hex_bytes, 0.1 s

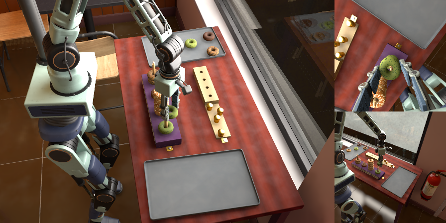R 0 942 800, 0 100 0, -55 0 -83, 51. Base. Camera 1113, -1 76 64, 100 1 0

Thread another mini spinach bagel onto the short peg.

7B87FC829800800800A19800800800
